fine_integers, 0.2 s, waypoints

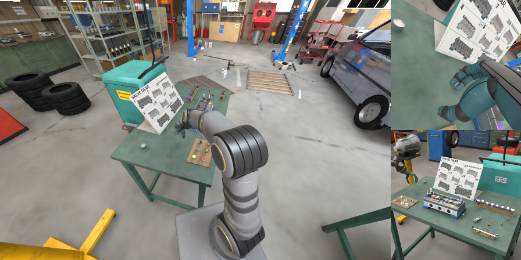R 530 91 128, -1 -1 -100, 95 30 -1, 40, tips 13 13 104, 20 65 105, 5 66 105. Base. Camera 19 139 653, 70 -18 -70, -24 -97 0
53040,9091,12809,-18599,-25265,173,3951,1276,1328,10441,2041,6515,10488,546,6562,10546,0,0,0

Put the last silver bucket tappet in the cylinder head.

57203,25573,10809,-18046,-25727,-7,3942,1288,1303,10442,2036,6438,10486,543,6572,10544,15,15,-10
